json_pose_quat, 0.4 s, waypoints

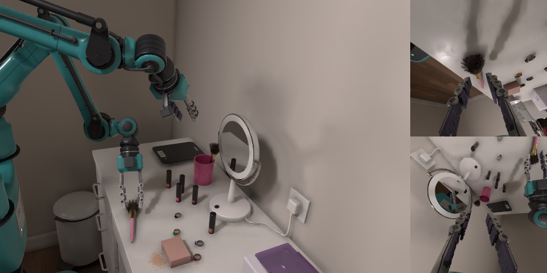R 581 -216 1143, 53 40 -75, -70 70 -12, 38. L 440 -130 811, -10 -54 -83, 96 -28 6, 38. Camera 243 -981 1457, 43 81 -41, 90 -44 7
{"right": {"position": [0.581, -0.216, 1.143], "rotation": [0.345, -0.378, 0.855, 0.081], "gripper": 0.038}, "left": {"position": [0.440, -0.130, 0.811], "rotation": [0.196, 0.770, 0.569, -0.212], "gripper": 0.038}}

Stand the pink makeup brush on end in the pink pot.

{"left": {"position": [0.439, -0.138, 0.784], "rotation": [0.197, 0.773, 0.565, -0.211]}}
